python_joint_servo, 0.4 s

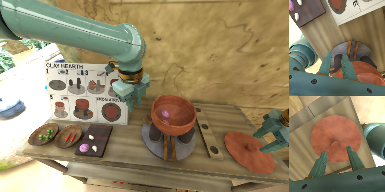R joints 119 87 -109 121 -124 106 -74, 398 -414 903, 1 1 -100, -96 26 -1, 48. L joints 138 20 -115 107 145 -85 149, 449 65 1002, 0 0 -100, 77 -64 0, 25. Torso joints 240. Base. Head 5 41. Camera 193 7 1281, 75 6 -66, 8 -100 0
right.servo_j([2.079, 1.518, -1.895, 2.114, -2.157, 1.845, -1.294])
right.gripper.move(0.048)
left.servo_j([2.416, 0.357, -2.009, 1.867, 2.532, -1.487, 2.599])
left.gripper.move(0.025)
torso.move(0.240)
base.move(0.000, 0.000, 0.000)
head.move(0.082, 0.720)

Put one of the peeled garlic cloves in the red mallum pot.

right.servo_j([2.079, 1.518, -1.895, 2.114, -2.158, 1.847, -1.293])
left.servo_j([2.416, 0.693, -2.173, 2.175, 2.291, -1.410, 2.638])
